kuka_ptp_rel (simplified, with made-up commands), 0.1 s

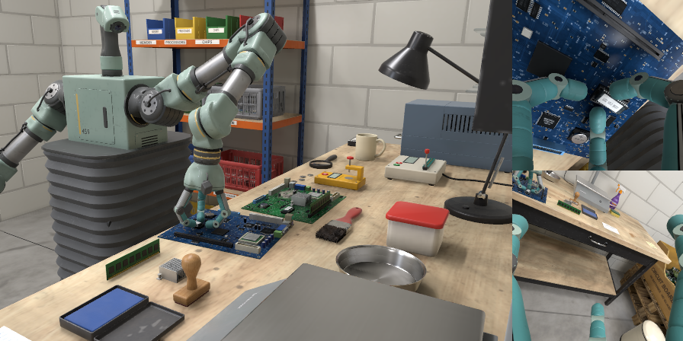R joints 33 25 8 123 -107 98 -141, 429 -119 202, 19 98 -7, 98 -20 -1, 142, tips 0 -82 147, 71 41 147, -71 41 147. L joints 15 125 -50 127 -83 48 -26, 241 503 8, 8 -7 -99, 93 -35 10, 26, tips 0 22 133, 18 -10 132, -18 -10 133. Torso joints 314. Camera 973 1078 383, -83 -49 -25, -51 86 1

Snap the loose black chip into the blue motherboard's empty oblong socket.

L: PTP_REL {A1 -0.34, A2 0.39, A3 0.88, A4 0.05, A5 0.33, A6 0.95, A7 -0.21}
L: GRIP(26.6)
